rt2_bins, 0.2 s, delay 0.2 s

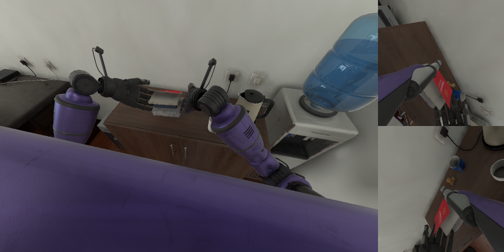R 665 255 258, 29 96 -5, 58 -22 -79, 53, tips 98 182 130, 47 255 166, 8 268 179, -32 255 168, -70 215 149. L 662 303 234, 35 -92 -18, -53 -35 77, 52, tips 97 -182 130, 47 -251 169, 8 -269 178, -31 -254 170, -70 -214 150. Camera 121 16 682, 59 13 -80, 22 -98 0

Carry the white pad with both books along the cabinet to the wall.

0 146 157 130 128 128 130 174 128 128 128 128 128 128 128 128 128 129 127 129 128 128 128 146 157 130 128 128 130 199 128 128 128 128 128 128 128 128 128 128 128 128 128 128 128
